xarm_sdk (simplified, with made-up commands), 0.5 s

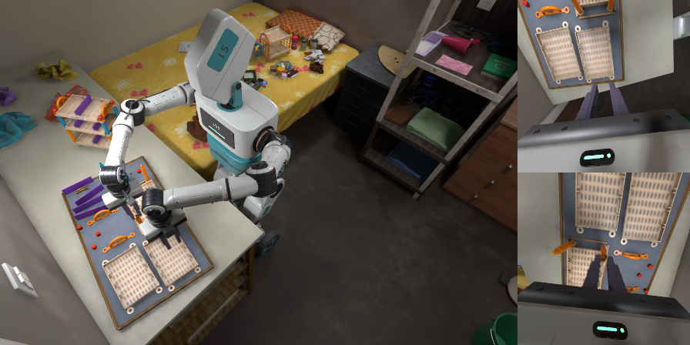R 565 -28 165, 0 0 -100, 99 -16 0, 17. L 540 220 263, 0 0 -100, -99 13 0, 27. Base. Camera 650 701 1218, -44 -41 -80, -70 71 3
right.set_servo_cartesian([565.2, -27.7, 165.1, 179.8, -0.2, 80.9])
right.set_gripper_position(112)
left.set_servo_cartesian([539.9, 220.0, 262.5, -179.8, -0.2, -97.5])
left.set_gripper_position(182)
base.move(0.0, 0.0, 0.0)

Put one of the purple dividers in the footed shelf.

right.set_servo_cartesian([562.2, -109.9, 194.5, 180.2, -2.8, 62.0])
left.set_servo_cartesian([539.8, 220.1, 262.4, -179.8, -0.2, -97.5])
base.move(-0.1, 0.0, 0.0)
